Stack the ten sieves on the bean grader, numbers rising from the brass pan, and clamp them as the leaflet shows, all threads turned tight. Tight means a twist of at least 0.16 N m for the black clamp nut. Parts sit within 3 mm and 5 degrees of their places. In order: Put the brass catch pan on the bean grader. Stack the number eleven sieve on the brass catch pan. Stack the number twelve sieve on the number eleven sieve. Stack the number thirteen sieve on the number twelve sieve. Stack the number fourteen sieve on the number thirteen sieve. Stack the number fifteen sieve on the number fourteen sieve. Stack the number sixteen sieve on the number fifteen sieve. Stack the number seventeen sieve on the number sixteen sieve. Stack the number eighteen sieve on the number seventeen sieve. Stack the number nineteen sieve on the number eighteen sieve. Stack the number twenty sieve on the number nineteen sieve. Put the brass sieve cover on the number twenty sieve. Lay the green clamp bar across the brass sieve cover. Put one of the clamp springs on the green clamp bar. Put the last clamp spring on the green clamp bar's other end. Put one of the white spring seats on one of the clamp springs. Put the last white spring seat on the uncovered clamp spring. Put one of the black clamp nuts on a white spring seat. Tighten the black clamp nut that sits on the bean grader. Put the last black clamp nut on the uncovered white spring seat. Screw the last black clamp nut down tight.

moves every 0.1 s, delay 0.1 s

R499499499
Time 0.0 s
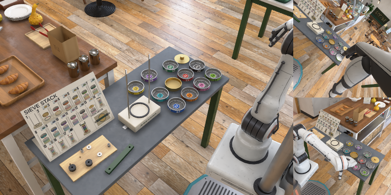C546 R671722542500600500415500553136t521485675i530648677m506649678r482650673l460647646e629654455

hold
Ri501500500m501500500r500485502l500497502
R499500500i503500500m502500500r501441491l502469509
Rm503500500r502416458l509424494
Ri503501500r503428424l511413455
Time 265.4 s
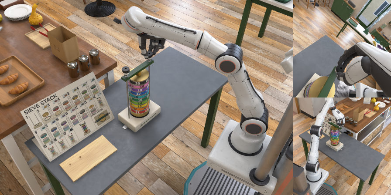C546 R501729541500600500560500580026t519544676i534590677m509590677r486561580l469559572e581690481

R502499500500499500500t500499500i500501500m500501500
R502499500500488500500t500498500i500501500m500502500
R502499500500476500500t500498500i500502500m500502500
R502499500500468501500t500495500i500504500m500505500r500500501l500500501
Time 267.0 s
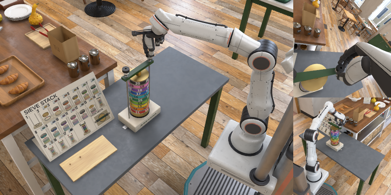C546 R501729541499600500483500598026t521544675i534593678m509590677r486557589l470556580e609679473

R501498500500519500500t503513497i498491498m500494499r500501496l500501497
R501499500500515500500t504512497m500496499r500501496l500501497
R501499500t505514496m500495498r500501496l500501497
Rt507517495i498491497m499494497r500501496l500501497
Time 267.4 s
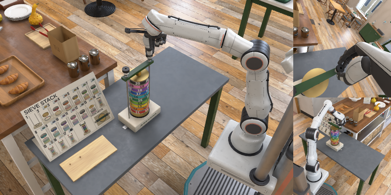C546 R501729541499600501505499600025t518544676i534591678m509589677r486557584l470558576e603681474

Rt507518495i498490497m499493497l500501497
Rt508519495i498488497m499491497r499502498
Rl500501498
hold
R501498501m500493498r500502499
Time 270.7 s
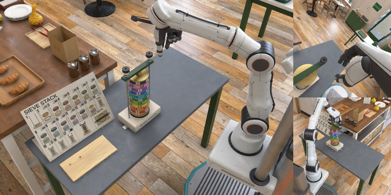C546 R517711527499600501533499594043t521534677i534598678m509598678r486557593l470555584e607680471

R503500498
hold
hold
hold
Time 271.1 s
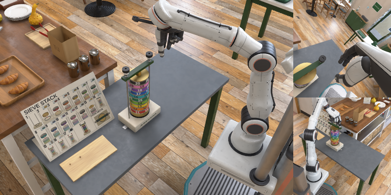C546 R518711526500600500533500594043t521534677i533598678m509598678r486557594l470555585e608679471

hold
hold
hold
hold
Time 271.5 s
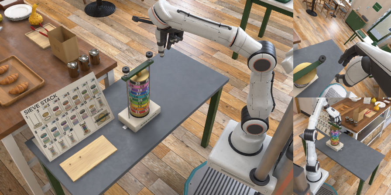C546 R518711526500600500533500594043t521534677i533598678m509598678r486557594l470555585e608679471

hold
hold
hold
hold
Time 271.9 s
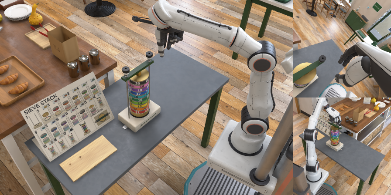C546 R518711526500600500533500594043t521534677i533598678m509598678r486557594l470555585e608679471

done
